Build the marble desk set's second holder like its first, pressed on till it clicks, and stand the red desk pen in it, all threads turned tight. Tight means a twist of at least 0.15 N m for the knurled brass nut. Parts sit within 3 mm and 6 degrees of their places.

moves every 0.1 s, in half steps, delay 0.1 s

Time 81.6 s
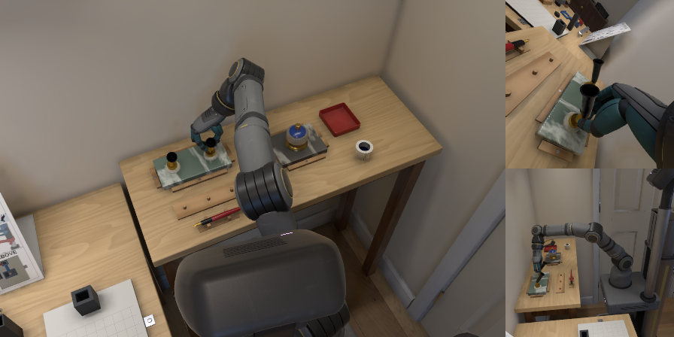C553 R468719436501600502403501478008t513527603i521548606m505547605e501668367

hold
hold
R502508501498490499500t502518494i497490496m499492496
R502510501498482499500t503521492i497488495m499490495
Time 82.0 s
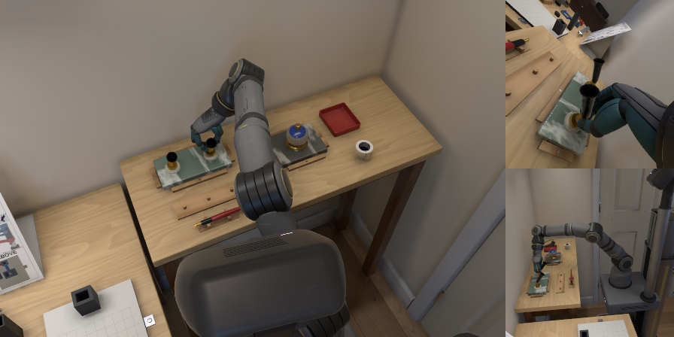C553 R468720436501600502403501477008t513526603i520548605m505547605e501668367

R502512501t503522492i497487495m500489495
R502516501500490500500m500490495
R500518500
R503520499
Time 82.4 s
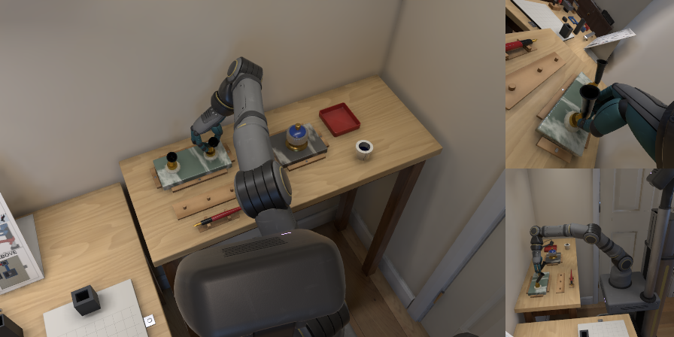C553 R468720436501600502405501470007t513527604i520547605m505545604e501670369

R500520500
R502522501
hold
R500516500
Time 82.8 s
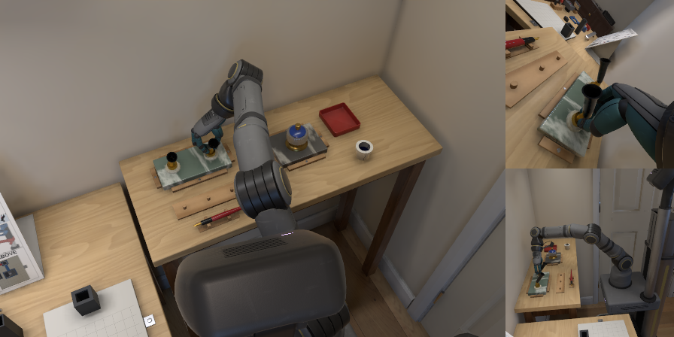C553 R468722436501600502405501469006t513527604i520546605m504545604e501670369

hold
Rt502523491m500492496
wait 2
R502508501
R502502501
R502496501
R499494502
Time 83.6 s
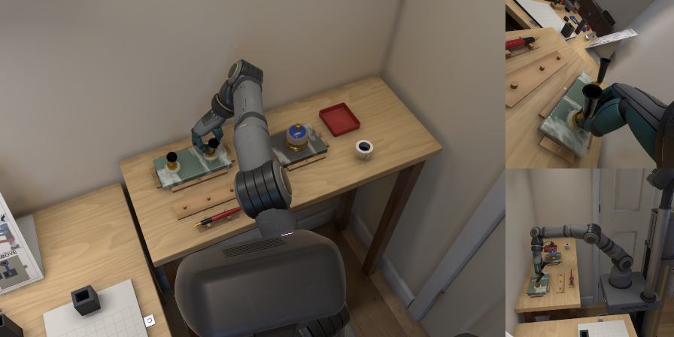C553 R468722436501600502405501469006t513527604i520546605m504545604e501670369

R499494502
hold
R500496500
hold
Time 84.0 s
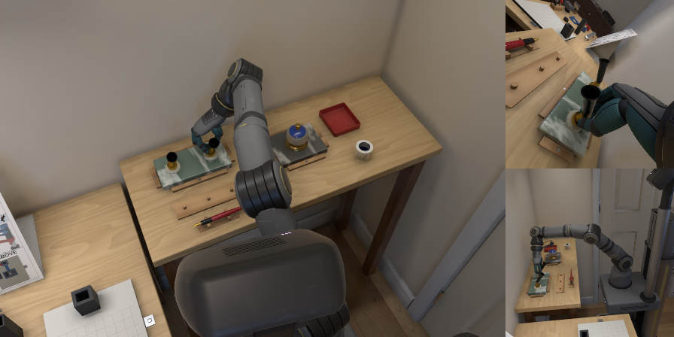C553 R468721436501600501405502469006t513527604i520547606m504545604e501670370

Rt502522491i497486494
hold
R500498500500506500500t501518493i497488495m501494497
R500498500500518500500t501515495i498490496m501495498
R500500500500522500500t501513496i498491496m501497499
Rt500512496
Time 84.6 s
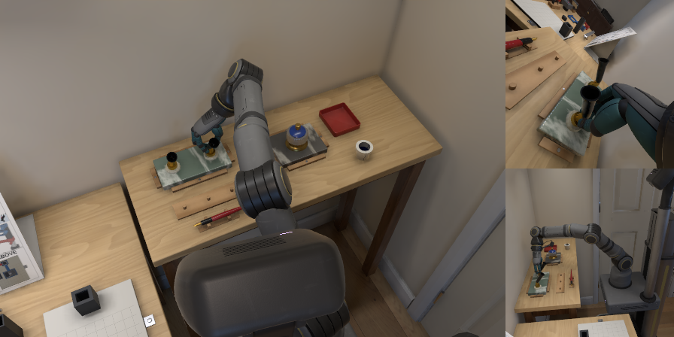C553 R468721437501600501404502473007t513527604i520547606m505545605e501669369

R500500500500508500500t501511497i498492497m500497499
Ri498493497
Rt502510497
Rm500497498
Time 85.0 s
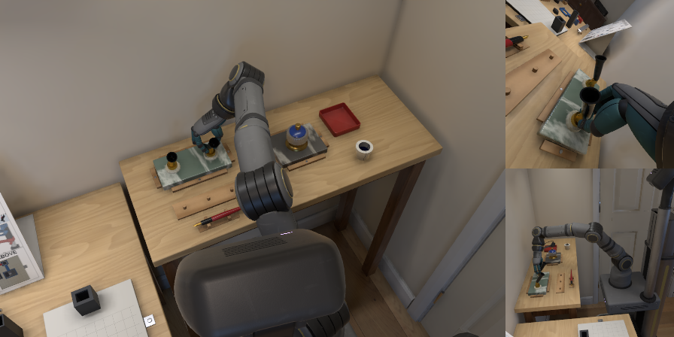C553 R468722436501600501402502480008t512526604i520547605m506546606e501668367

R502500501500502500500i498494498
R502500501500510500500t502510498
R502500501500520500500
R500500500500518500500
hold
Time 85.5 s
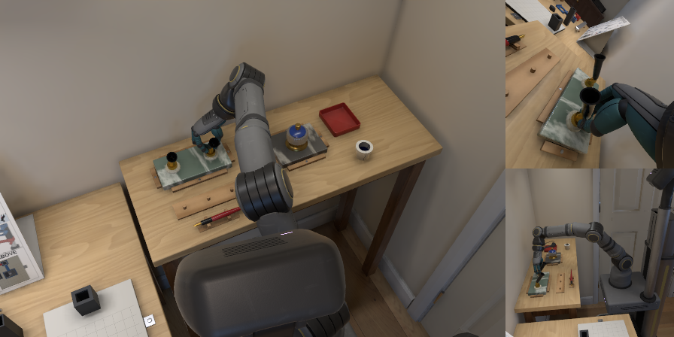C553 R468722436501600501401502484008t512526604i520547606m506547605e502667366

hold
hold
R502498501500512500500
R502498501499522502500t504509497
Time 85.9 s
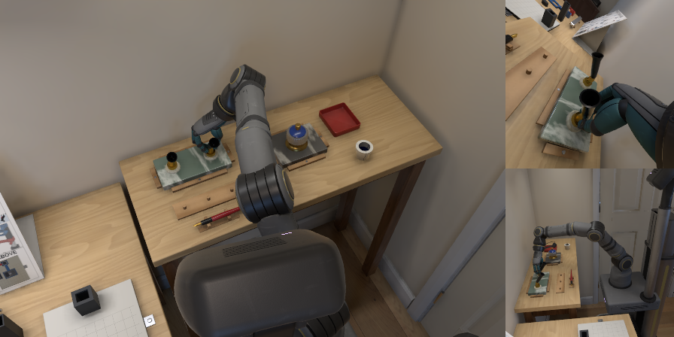C553 R468722436502600501401502489008t511526604i520547605m506547605e502666365

R502498501499522502500
hold
hold
hold
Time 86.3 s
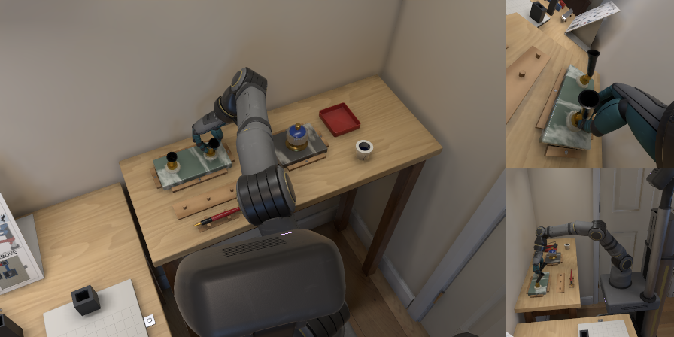C553 R468722436501600501400501500008t512526604i520547606m506547605e502664363

Rt503507498i499495498m500497499
Rt501502500i500498500m500499500
R500500500t500499500i500501500m500501500
Rt500499500i500501500m500501500
Rt500498500i499502500m500502500
Rt500498500i500503500m500503500
Rt501494500i500508500m500508500
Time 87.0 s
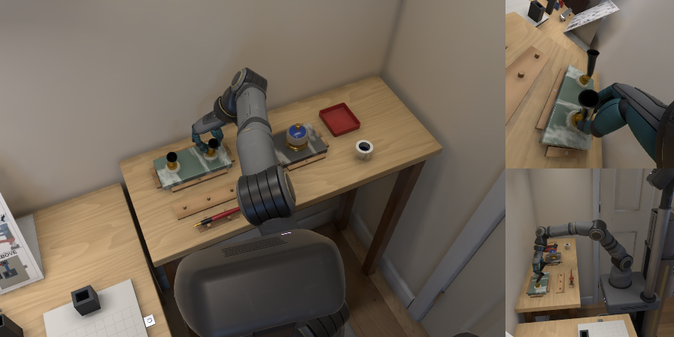C553 R468722436501600501400501500012t511524604i520549606m506548606e502664362

Rt501492500i500512499m500512499
Rt501494500
Rt501499500i500506500m500505500
Ri500502500
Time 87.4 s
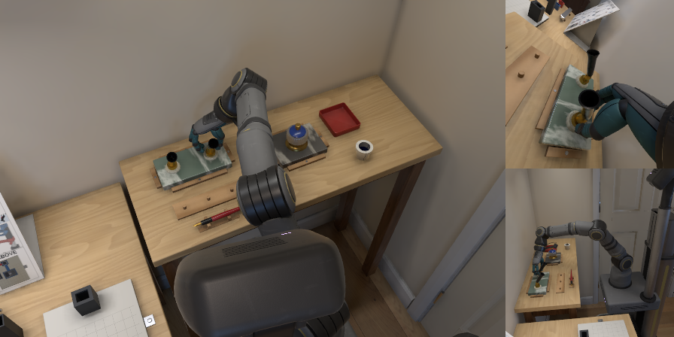C553 R468722436501600501400501500029t512517604i520559605m506559605e502664362

hold
Rm499500500
hold
R502498501500498500500
R502498501500486500500
R500498500500472500500
R500500500500462500500e489524531
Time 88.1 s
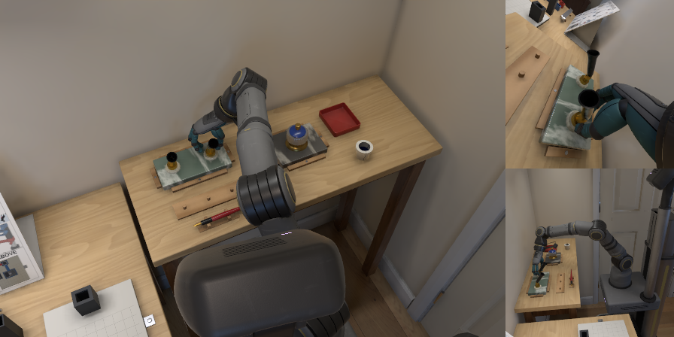C553 R468721436501600501400501498030t513518604i520561605m505560605e502665363

R500500500500458500500
R502500501500456500500
R502498501500458500500
R500500500500470500500
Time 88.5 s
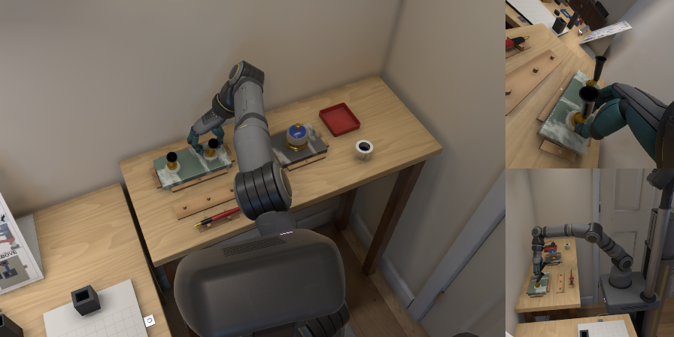C553 R468721436501600501403501475030t513518604i520561605m505560605e501669368

R500500500
hold
hold
hold
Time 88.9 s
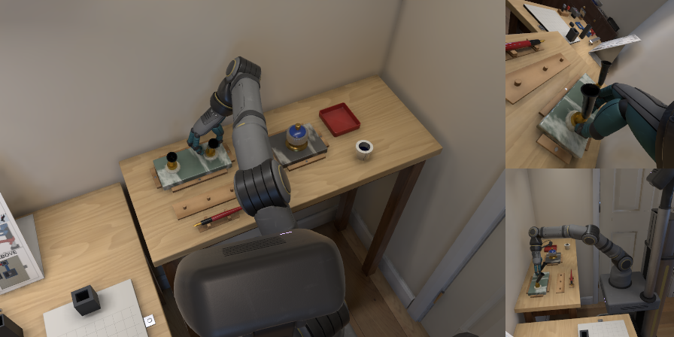C553 R468721436501600501407501463030t513518604i520561605m505560605e501671371

R500486500t500497500i500502500m500503500
R501474503498502499500
R504462505492514502500i500502500
R508458505482526503500
R512450503476534504500
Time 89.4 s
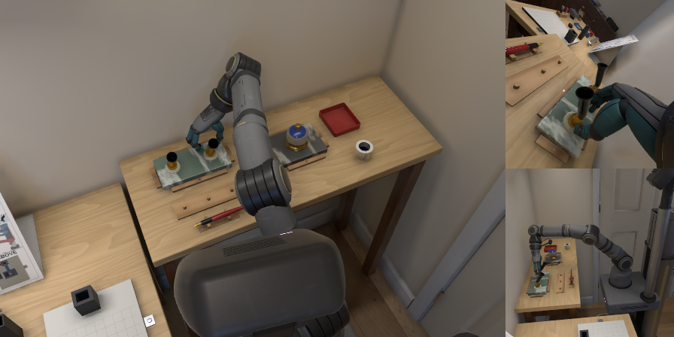C553 R468718437501600500407501464034t513516604i520563605m505563605e501671372

R515444498473538504500
R518442487473540504500
R520444480473540504500
R521452468473540504500
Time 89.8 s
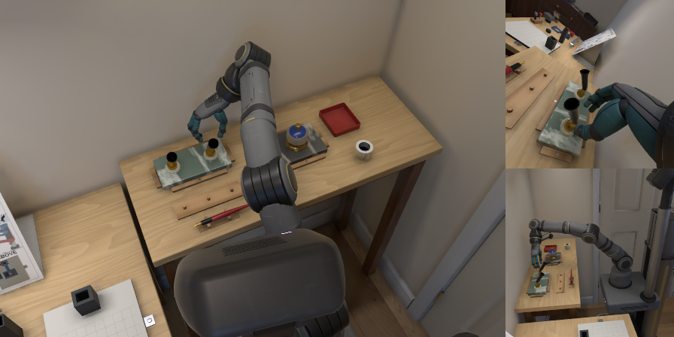C553 R470709436497599486401495485035t513516604i520563605m505563605e504670372

R520460461472540506500
R519470453472540506500
R519480448472540503500
R518490443472540503500
